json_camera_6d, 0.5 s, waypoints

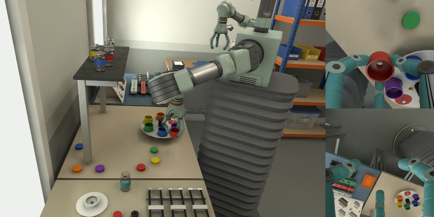R 367 -410 1607, -7 89 44, -4 44 -90, 73, tips 0 -44 146, 39 22 146, -38 22 146. L 60 110 1180, -3 90 43, -100 0 -8, 42, tips 0 29 146, 24 -14 146, -26 -15 146. Base. Camera 1539, 7 -89 -44
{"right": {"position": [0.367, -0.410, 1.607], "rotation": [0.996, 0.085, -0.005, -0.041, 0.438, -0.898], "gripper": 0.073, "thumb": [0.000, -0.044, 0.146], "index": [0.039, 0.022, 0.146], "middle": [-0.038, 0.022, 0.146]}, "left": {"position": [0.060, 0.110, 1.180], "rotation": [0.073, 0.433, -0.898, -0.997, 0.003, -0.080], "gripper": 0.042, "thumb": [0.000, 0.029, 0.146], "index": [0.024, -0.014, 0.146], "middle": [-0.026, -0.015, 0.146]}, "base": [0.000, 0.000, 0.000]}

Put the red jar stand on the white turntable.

{"right": {"position": [0.367, -0.410, 1.607], "rotation": [0.996, 0.086, -0.004, -0.041, 0.438, -0.898], "gripper": 0.073, "thumb": [0.000, -0.045, 0.146], "index": [0.040, 0.023, 0.146], "middle": [-0.038, 0.022, 0.146]}, "left": {"position": [0.069, 0.037, 1.292], "rotation": [0.072, 0.441, -0.895, -0.996, -0.012, -0.087], "gripper": 0.027, "thumb": [0.000, 0.007, 0.137], "index": [-0.001, 0.001, 0.132], "middle": [0.000, 0.000, 0.133]}, "base": [0.000, 0.000, 0.000]}
